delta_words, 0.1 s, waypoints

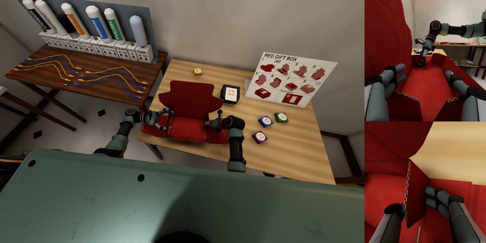R 167 717 358, -35 84 42, 94 34 9, 0, tips 0 -8 145, 12 8 146, -12 8 143. L -68 644 347, 100 5 -8, -9 5 -99, 79, tips 0 48 146, 12 -48 147, -12 -48 147. Base. Camera 739, 0 89 46, 100 0 0

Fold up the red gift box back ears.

R left 1 down 3 near 2 tipaway 0t500514493i500489496m500495499 L right 1 down 21 away 4 tipaway 0 open 1t500501499i500499500m500500500 B500500500
